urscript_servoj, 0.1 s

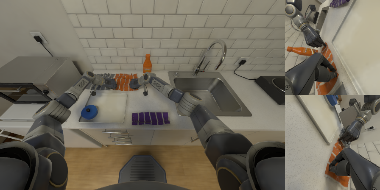R joints -1 64 -68 33 87 -42 -81, 668 64 925, 44 0 -90, 1 100 0, 0, tips 13 42 125, 17 50 125, 6 45 63, -10 43 56, -22 42 51. L joints 34 65 -75 35 107 -61 -116, 667 246 925, 44 0 -90, 1 100 0, 0, tips 14 -39 126, 16 -52 126, 6 -45 63, -10 -43 56, -22 -42 51. Torso joints 685. Base. Head 0 52. Camera 110 1 1540, 62 0 -78, 0 -100 0
servoj([-0.0241, 1.1124, -1.1946, 0.5740, 1.5132, -0.7266, -1.4178]) # right
rq_move(255) # right
set_thumb([0.013, 0.042, 0.125]) # right
set_index([0.017, 0.050, 0.125]) # right
set_middle([0.006, 0.045, 0.063]) # right
set_ring([-0.010, 0.043, 0.056]) # right
set_little([-0.022, 0.042, 0.051]) # right
servoj([0.5927, 1.1362, -1.3045, 0.6025, 1.8733, -1.0567, -2.0190]) # left
rq_move(255) # left
set_thumb([0.014, -0.039, 0.126]) # left
set_index([0.016, -0.052, 0.126]) # left
set_middle([0.006, -0.045, 0.063]) # left
set_ring([-0.010, -0.043, 0.056]) # left
set_little([-0.022, -0.042, 0.051]) # left
set_torso([0.685])
set_base([0.000, 0.000, 0.0000])
set_head([-0.0012, 0.8996])

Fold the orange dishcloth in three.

servoj([-0.0326, 1.1124, -1.1923, 0.5630, 1.5158, -0.7258, -1.4227]) # right
rq_move(254) # right
set_thumb([0.017, 0.063, 0.117]) # right
set_index([0.020, 0.031, 0.117]) # right
set_middle([0.006, 0.045, 0.062]) # right
set_little([-0.021, 0.042, 0.051]) # right
servoj([0.5886, 1.1349, -1.3037, 0.5941, 1.8748, -1.0590, -2.0231]) # left
set_thumb([0.017, -0.060, 0.118]) # left
set_index([0.020, -0.033, 0.118]) # left
set_ring([-0.010, -0.044, 0.055]) # left
set_base([0.000, 0.000, 0.0004])
